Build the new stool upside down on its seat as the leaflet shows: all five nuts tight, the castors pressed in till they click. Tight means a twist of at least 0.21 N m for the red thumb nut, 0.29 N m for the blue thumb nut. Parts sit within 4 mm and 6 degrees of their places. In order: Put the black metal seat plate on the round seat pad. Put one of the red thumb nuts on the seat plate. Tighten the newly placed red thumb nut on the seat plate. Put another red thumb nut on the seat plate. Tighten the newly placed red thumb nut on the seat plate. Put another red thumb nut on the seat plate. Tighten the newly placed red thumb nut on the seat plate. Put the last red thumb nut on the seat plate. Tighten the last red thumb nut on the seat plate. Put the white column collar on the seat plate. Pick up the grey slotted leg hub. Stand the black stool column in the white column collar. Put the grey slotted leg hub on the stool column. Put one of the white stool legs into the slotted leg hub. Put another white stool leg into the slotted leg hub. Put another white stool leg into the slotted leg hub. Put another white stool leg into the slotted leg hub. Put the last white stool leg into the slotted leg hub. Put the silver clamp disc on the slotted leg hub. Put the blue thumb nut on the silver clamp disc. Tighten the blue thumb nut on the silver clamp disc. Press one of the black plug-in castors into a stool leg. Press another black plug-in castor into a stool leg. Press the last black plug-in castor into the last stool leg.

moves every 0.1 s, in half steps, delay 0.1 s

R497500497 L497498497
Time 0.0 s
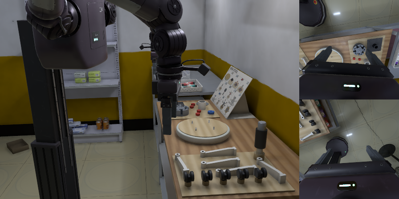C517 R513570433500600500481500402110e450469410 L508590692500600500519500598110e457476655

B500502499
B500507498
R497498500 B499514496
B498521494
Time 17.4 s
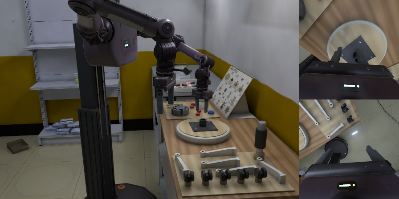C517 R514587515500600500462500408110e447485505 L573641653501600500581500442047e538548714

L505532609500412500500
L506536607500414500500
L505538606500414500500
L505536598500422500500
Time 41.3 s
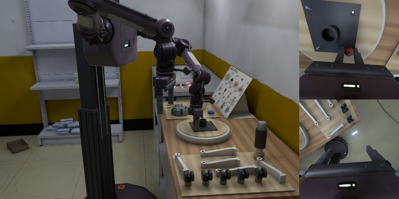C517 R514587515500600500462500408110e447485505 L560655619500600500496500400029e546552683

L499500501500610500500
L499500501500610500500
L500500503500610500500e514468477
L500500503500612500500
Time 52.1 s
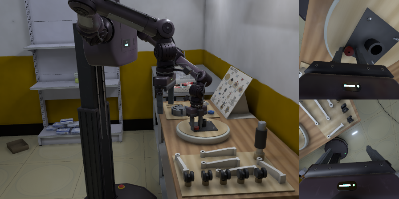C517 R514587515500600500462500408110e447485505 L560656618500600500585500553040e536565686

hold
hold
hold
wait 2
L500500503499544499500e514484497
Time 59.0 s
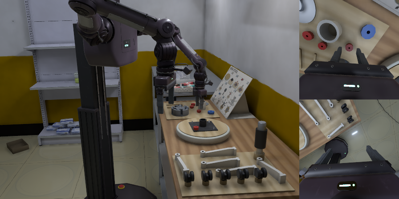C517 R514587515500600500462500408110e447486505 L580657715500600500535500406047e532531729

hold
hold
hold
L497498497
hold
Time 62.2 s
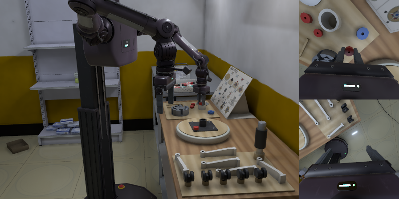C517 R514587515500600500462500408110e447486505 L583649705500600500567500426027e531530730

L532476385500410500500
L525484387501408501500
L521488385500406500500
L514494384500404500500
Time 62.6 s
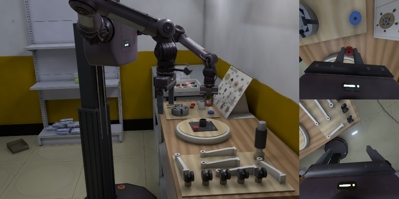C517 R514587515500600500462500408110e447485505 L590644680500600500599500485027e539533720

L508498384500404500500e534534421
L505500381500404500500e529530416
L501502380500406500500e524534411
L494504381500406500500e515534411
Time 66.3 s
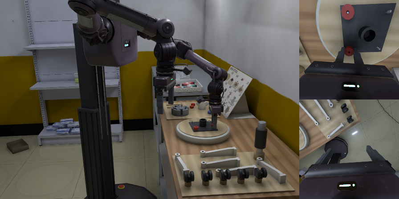C517 R514587515500600500462500408110e447485505 L585653621500600500504500600027e545554676

L497504503
hold
L497498503
hold
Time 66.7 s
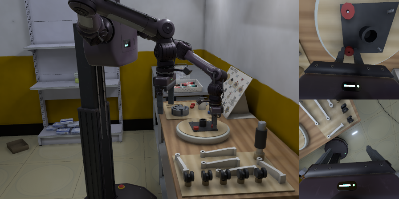C517 R514587515500600500462500408110e447485505 L585655620500600500504500600027e545555676

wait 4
L497498503500548500500
L497498503499596501500
L496498504499614501500
L496498504500616500500
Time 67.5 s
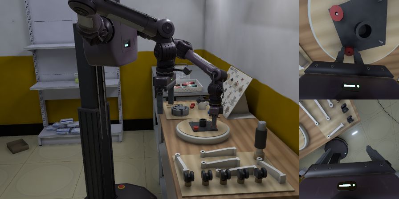C517 R514587515500600500462500408110e447485505 L585655620500600500539500592027e546553675

L496498504500616500500
L496498504500616500500e514470483
L496498504500616500500
L497498506500616500500
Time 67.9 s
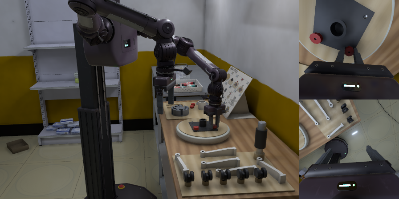C517 R514587515500600500462500408110e447485505 L585655620500600500596500528027e549548674

L499498504500616500500
L499498504500616500500
L499498504500616500500
L499498504500614500500
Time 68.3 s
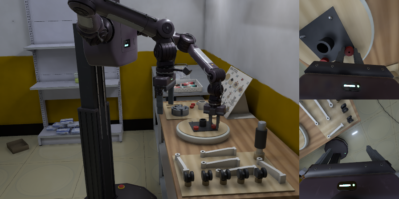C517 R514587515500600500462500408110e447485505 L585655620500600500582500443027e551542672

L499498504500614500500e507470473
L499498504501616499500
L499498504501616499500e503482477
L499498504500614500500e500494486
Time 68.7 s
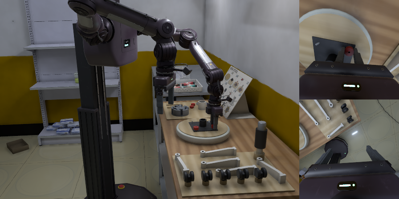C517 R514587515500600500462500408110e447485505 L585655620500600500509500400027e553536668

L500498503500614500500e499502490
L500498503501616499500e497504492
L499498501500616500500e496506496
L499498501500616500500e497504492
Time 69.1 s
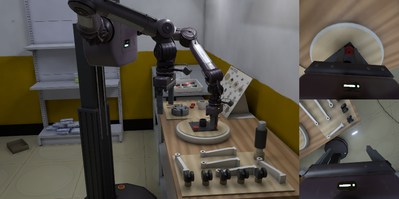C517 R514587515500600500462500408110e447485505 L585655620500600500429500430027e553535667

L499498501499616499500e500500492
L499498501500614500500e497500492
L499498501500614500500e497504494
L497498503499608499513e500500494
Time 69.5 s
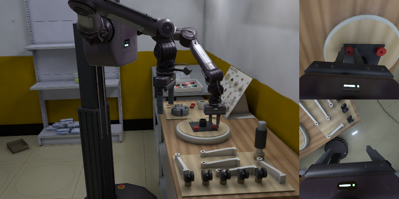C517 R514587515500600500462500408110e447485505 L585655621500600500401500510027e553535667

L497498503500568500500
L497498503500524500500
hold
hold
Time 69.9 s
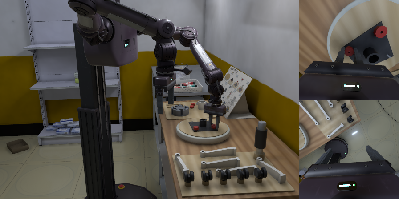C517 R514587515500600500462500408110e447485505 L585655621500600500419500559027e553534666

hold
L499498501
hold
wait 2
L499498501500452500500
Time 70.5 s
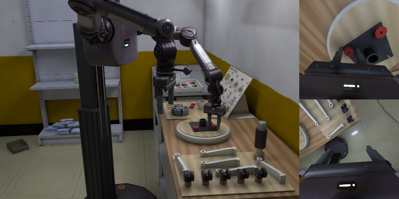C517 R514587515500600500462500408110e447485505 L585655620500600500419500558040e553534666

L499498501500406500500
L499500504500390500500
L499500504500390500500
L499498504500390500500
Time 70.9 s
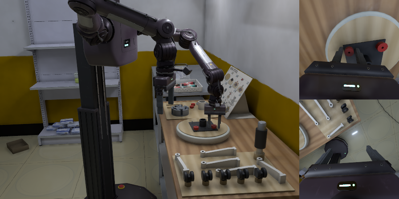C517 R514587515500600500462500408110e447485505 L585655620500600500400500506040e552538669

L499498501500390500500
L499498501500390500500
L499500504500390500500
L497500503500390500500
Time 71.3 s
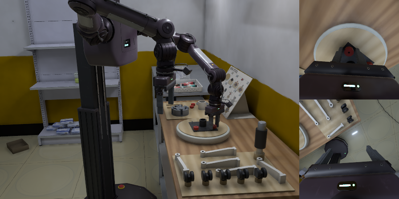C517 R514587515500600500462500408110e447485505 L585655620500600500430500429040e550544672

L497498503501392499500
L499498501501392499500
L499498501500390500500
L496498501500390500500
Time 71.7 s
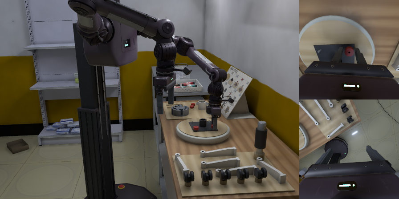C517 R514587515500600500462500408110e447485505 L585655620500600501506501400040e548549674

L497500503500390500500
L497500503500390500500
L499498501500390500500
L499498501500390500500
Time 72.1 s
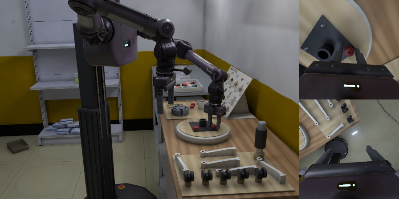C517 R514587515500600500462500408110e447485505 L585655621500600500579501439040e545554675

L497498503500390500500
L496498501500390500500
L497498500500390500500
L499500501500390500500
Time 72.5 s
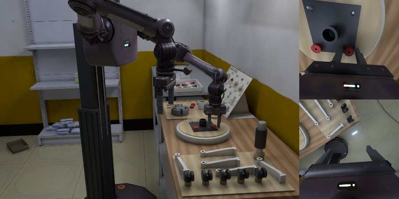C517 R514587515500600500462500408110e447485505 L585655621499600500598501518040e542559676

L499500501500390500500
L497498503500392500500e491514494
L497498503500390500500
L500498503500390500500
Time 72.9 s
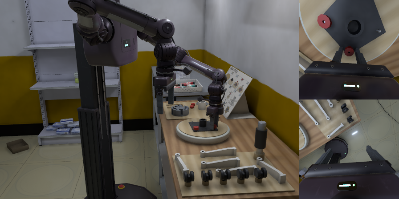C517 R514587515500600500462500408110e447485505 L585655620499600500552501586040e539563676

L499498501500398500460
L497498503500438500500
L497498503500480500500
L499498501
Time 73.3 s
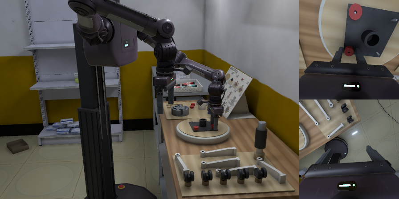C517 R514587515500600500462500408110e447485505 L585655621499600500485500599040e536567676

hold
hold
hold
hold
L499498501500546500500
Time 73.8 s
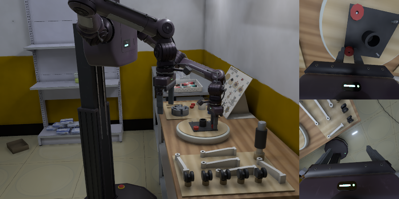C517 R514587515500600500462500408110e447485505 L585655620500600500484500599027e536567676

L499498501500594497500
L499498501499608499500
L499498501500610500500
L499498501500610500500
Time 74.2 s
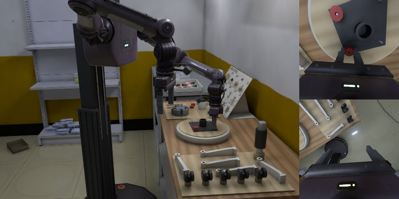C517 R514587515500600500462500408110e447485505 L585655620500600500539500592027e538564676

L497498503500610500500
L497498503500610500500
L497498503500610500500
L497498503500610500500e518474490
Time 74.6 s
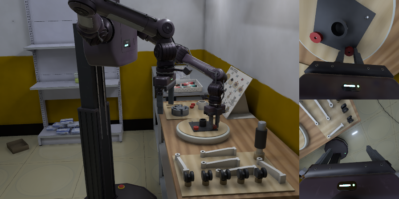C517 R514587515500600500462500408110e447485505 L585655620500600500595500532027e542560676

L499498501500610500500
L499498501500610500500
L499498501500610500500
L499498501500610500500
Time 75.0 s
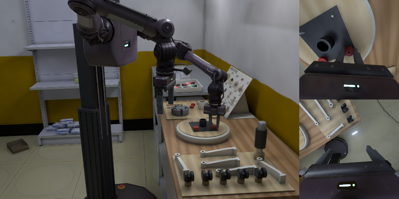C517 R514587515500600500462500408110e447485505 L585655620500600500587500450027e545555675

L497498503500610500500
L497498503500610500500
L497498503500610500500
L499498501500610500500
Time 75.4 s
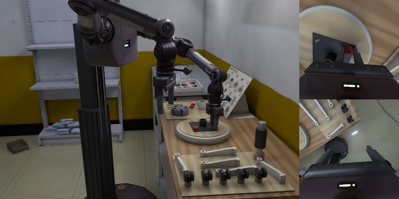C517 R514587515500600500462500408110e447485505 L585655620500600500520500402027e548550674

L499498501500610500500
L499498501500610500500
L499498501500610500500
L499498501500610500500e508472477
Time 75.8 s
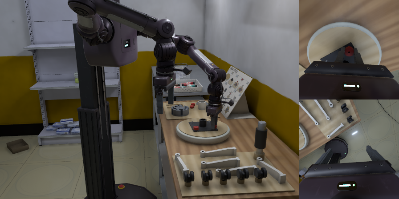C517 R514587515500600500462500408110e447485505 L585655620500600500440500420027e550545673

L499498501500610500500
L499500501500610500500
L499500501500610500500
L499500501500610500500
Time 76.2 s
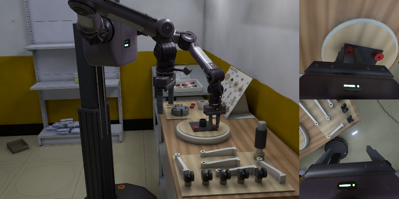C517 R514587515500600500462500408110e447485505 L585655620500600500400500492027e552539669

L499500501500602500513
L497500503500564500500
hold
L497498503500502500500
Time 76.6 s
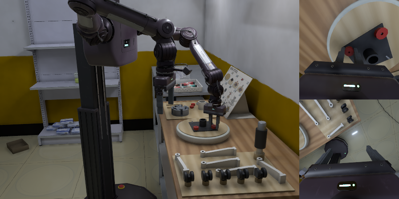C517 R514587515500600500462500408110e447485505 L585655620500600500418500557027e553534666

hold
L500498503
hold
hold
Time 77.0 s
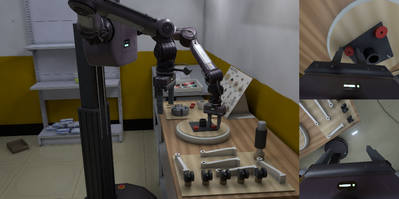C517 R514587515500600500462500408110e447485505 L585655620500600500419500558040e553534666

L497500503500454500500
L497500503500406500500
L499498504500390500500
L499498501500390500500
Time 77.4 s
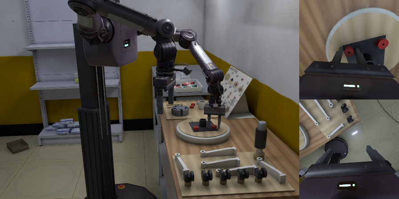C517 R514587515500600500462500408110e447485505 L585655620500600500401500516040e552537668

L500498503500390500500
L497498503500390500500
L497500503501390499500
L499500504501390499500
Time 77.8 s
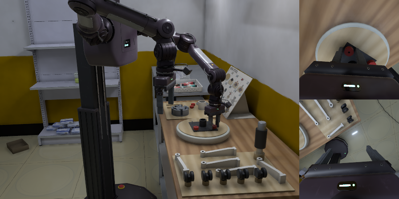C517 R514587515500600500462500408110e447485505 L585655620500600500422500437040e551543671

L499498501500390500500
L499498501500390500500
L497500503500390500500
L497498503499390499500
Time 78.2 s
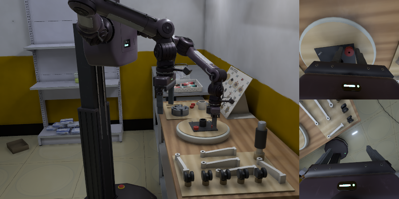C517 R514587515500600500462500408110e447485505 L585655620500600500496500400040e548548673

L499498501500392500500
L499498501500392500500
L496500501500390500500
L499498501500390500500
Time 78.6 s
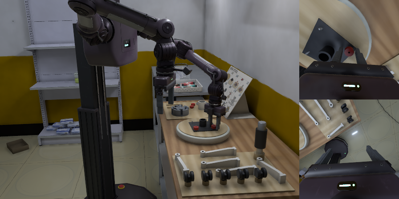C517 R514587515500600500462500408110e447485505 L585655620500600500572500430040e546554675

L499498501500390500500
L497498503500390500500e491514494
L497500503500390500500
L499498501500390500500
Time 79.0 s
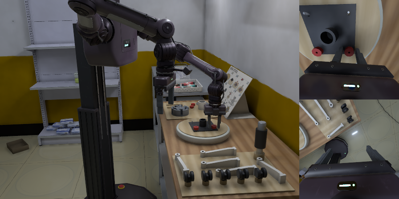C517 R514587515500600500462500408110e447485505 L585655620500600500600500508040e543558676

L496500501500390500500
L499498501500390500500
L499498501500390500500
L499498501500390500500
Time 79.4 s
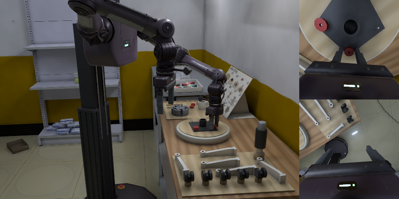C517 R514587515500600500462500408110e447485505 L585655620500600500560500580040e540562676

L497500503500390500500
L497498503500398500460
L497498503500438500500
L499498501499480499500
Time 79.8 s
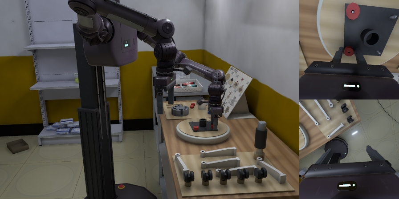C517 R514587515500600500462500408110e447485505 L585655621500600500487500599040e536567675

hold
L497498503500500500500
hold
hold
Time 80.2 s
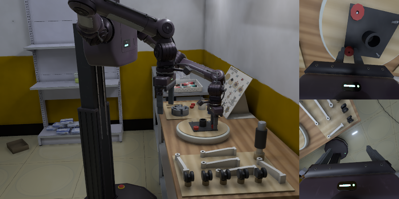C517 R514587515500600500462500408110e447485505 L585655620500600500483500599027e535568675

hold
L499498501500548500500
L499498501500594500500
L499498501500608500500
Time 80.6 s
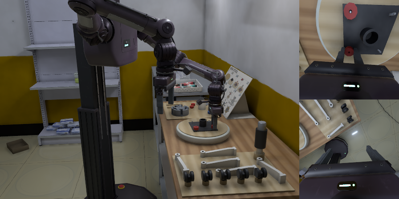C517 R514587515500600500462500408110e447485505 L585655620500600500509500600027e536567676

L499498501500610500500e523472494
L499498501500610500500
L499498501500610500500
L499498501500610500500
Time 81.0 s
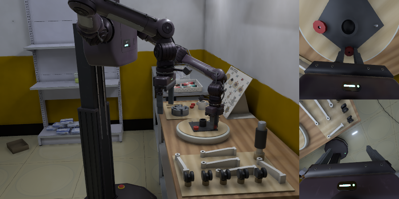C517 R514587515500600500462500408110e447485505 L585655620500600500580500560027e540562676

L499498501500610500500
L499498501500610500500
L499498501500610500500
L499498501500610500500
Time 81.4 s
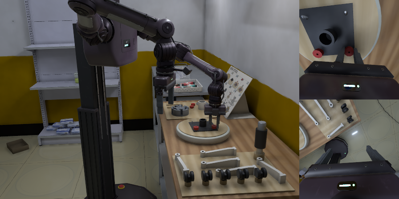C517 R514587515500600500462500408110e447485505 L585655620500600500598500480027e543557675

L499498501500610500500
L499498501500610500500
L499498501500610500500
L499498501500610500500
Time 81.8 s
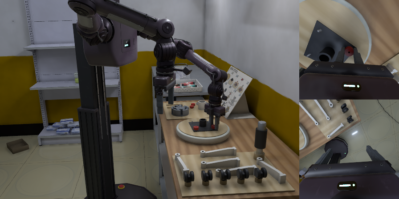C517 R514587515500600500462500408110e447485505 L585655620500600500550500413027e546553675

L499498501500610500500e513472484
L499498501500610500500
L499498501500610500500
L499498501500610500500
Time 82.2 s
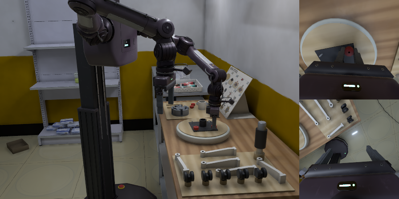C517 R514587515500600500462500408110e447485505 L585655620500600500468500405027e549547673

L499498501500610500500
L499500501500612500500
L499500501500612500500
L499500501500610500500
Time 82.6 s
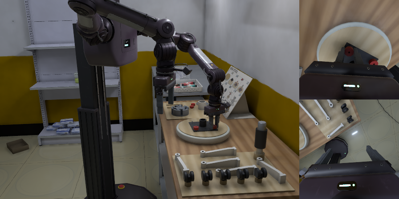C517 R514587515500600500462500408110e447485505 L585655620500600500408500462027e551542671

L499500501500610500500
L499500501500610500500
L499500501500602500513
L499500501500562500500
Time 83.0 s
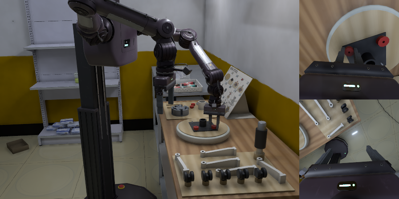C517 R514587515500600500462500408110e447485505 L585655620500600500410500543027e552537668

L499500501500520500500
hold
hold
L497498506500500500500
